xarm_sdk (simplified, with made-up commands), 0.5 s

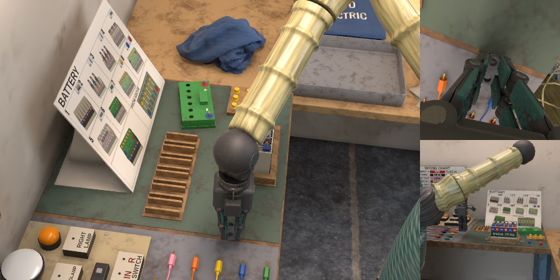R 527 -12 56, 0 0 -100, -87 -50 0, 16. Camera 124 715 1133, 38 -60 -70, -83 -55 2
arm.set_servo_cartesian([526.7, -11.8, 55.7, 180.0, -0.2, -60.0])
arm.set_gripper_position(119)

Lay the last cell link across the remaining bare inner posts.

arm.set_servo_cartesian([552.1, -108.6, 114.5, 180.1, -0.4, -61.5])
arm.set_gripper_position(0)
